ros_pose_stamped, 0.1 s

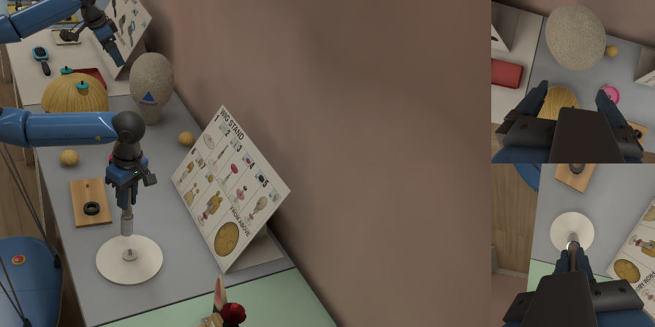R 457 -285 946, -1 1 -100, 73 68 0, 17. L 433 333 1033, 40 14 -91, 32 -95 0, 94. Base. Camera 424 -1249 1826, 25 76 -60, 97 -20 15
right_pose: {position: {x: 0.4573, y: -0.2845, z: 0.9460}, orientation: {x: -0.397, y: -0.918, z: -0.004, w: 0.005}}
right_gripper: {position: 0.0175}
left_pose: {position: {x: 0.4325, y: 0.3331, z: 1.0328}, orientation: {x: -0.964, y: -0.156, z: -0.213, w: 0.036}}
left_gripper: {position: 0.0940}
base: {forward: 0.0000, left: 0.0000, turn_left: 0.000}

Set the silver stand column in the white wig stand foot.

right_pose: {position: {x: 0.4663, y: -0.3045, z: 0.9235}, orientation: {x: -0.294, y: -0.956, z: 0.002, w: 0.002}}
right_gripper: {position: 0.0000}
left_pose: {position: {x: 0.4324, y: 0.3334, z: 1.0327}, orientation: {x: -0.964, y: -0.156, z: -0.213, w: 0.037}}
